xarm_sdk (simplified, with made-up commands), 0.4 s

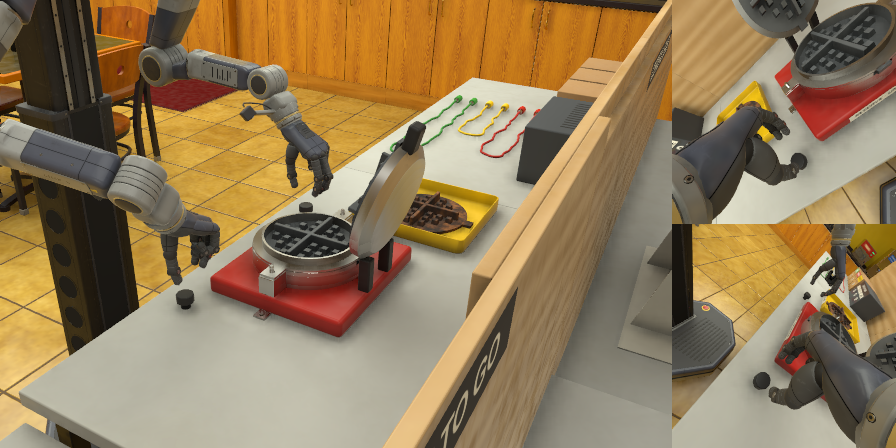R 373 -196 878, 0 1 -100, -9 100 1, 47, tips 15 16 125, 23 78 125, 7 78 126, -10 40 66, -22 39 60. L 372 194 881, 0 -1 -100, -100 8 0, 46, tips 15 -16 125, 24 -77 126, 7 -77 125, -10 -40 66, -21 -40 59. Base. Camera 1051 -922 1484, -42 78 -47, 87 49 3
right.set_servo_cartesian([373.2, -196.3, 878.3, 179.7, 0.2, -174.9])
right.set_gripper_position(412)
right.move_thumb(14.9, 16.0, 124.5)
right.move_index(23.4, 77.5, 125.3)
right.move_middle(6.6, 77.5, 125.6)
right.move_ring(-10.0, 39.9, 66.0)
right.move_little(-21.7, 38.8, 59.6)
left.set_servo_cartesian([371.9, 194.4, 881.3, -180.0, -0.3, -94.8])
left.set_gripper_position(407)
left.move_thumb(14.7, -16.4, 124.5)
left.move_index(24.2, -77.5, 125.7)
left.move_middle(6.5, -77.4, 125.2)
left.move_ring(-9.8, -40.3, 65.9)
left.move_little(-21.5, -39.5, 59.2)
base.move(0.0, 0.0, 0.0)

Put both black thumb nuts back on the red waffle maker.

right.set_servo_cartesian([367.2, -206.0, 865.5, 180.1, -0.2, -172.8])
right.set_gripper_position(411)
right.move_thumb(15.0, 16.5, 124.5)
right.move_index(23.4, 77.6, 125.3)
right.move_middle(6.5, 77.6, 125.5)
right.move_ring(-10.0, 39.8, 66.0)
right.move_little(-21.5, 38.8, 59.5)
left.set_servo_cartesian([363.8, 205.0, 865.9, -180.0, -0.2, -90.5])
left.set_gripper_position(411)
left.move_thumb(14.8, -15.9, 124.0)
left.move_index(24.2, -78.1, 125.3)
left.move_middle(6.5, -78.1, 125.3)
left.move_little(-21.4, -39.6, 58.5)
base.move(-0.1, 0.0, 0.0)
